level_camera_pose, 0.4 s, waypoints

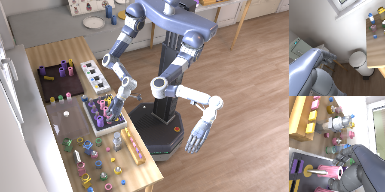R -119 1334 1031, -54 84 4, -8 0 -100, 35, tips 15 22 124, 24 72 126, 6 71 126, -10 41 60, -22 40 54. L 323 1201 782, -11 98 -17, 55 20 81, 96, tips 15 12 123, 21 -106 124, 4 -106 125, -13 -107 122, -28 -104 102. Base. Camera 1442, 5 74 67, 100 -7 0
R470833508446584504492500400035t500500500i500500500m500500500r500500500l500500500 L581800445489598483555520581096t500500500i500500500m500500500r500500500l500500500 B500500500

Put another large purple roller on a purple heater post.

R468821510446584504492500400047t500493500i500506500m501507500r500498504l500499506 L581800446489598483555520581096 B500499500
